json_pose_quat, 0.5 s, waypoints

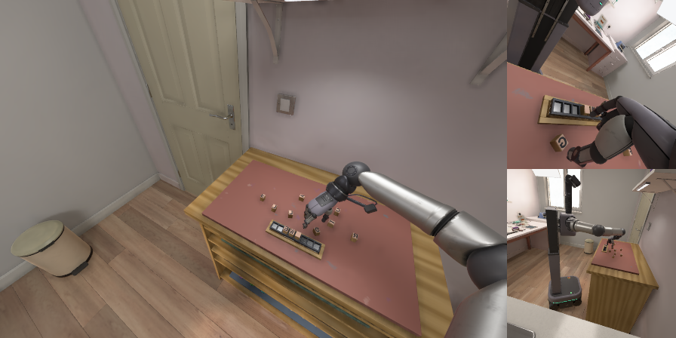R 465 -200 936, 1 0 -100, -33 95 0, 39, tips 13 4 104, 13 75 105, 6 37 62, -8 34 55. Base. Head 0 40. Camera 136 -2 1443, 76 0 -64, 0 -100 0
{"arm": {"position": [0.465, -0.200, 0.936], "rotation": [0.005, -0.165, 0.986, 0.001], "gripper": 0.039, "thumb": [0.013, 0.004, 0.104], "index": [0.013, 0.075, 0.105], "middle": [0.006, 0.037, 0.062], "ring": [-0.008, 0.034, 0.055]}, "base": [0.000, 0.000, 0.000], "head": [0.000, 0.699]}

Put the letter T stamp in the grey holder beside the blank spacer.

{"arm": {"position": [0.495, -0.269, 0.926], "rotation": [0.003, 0.274, 0.962, -0.001]}, "head": [0.001, 0.700]}
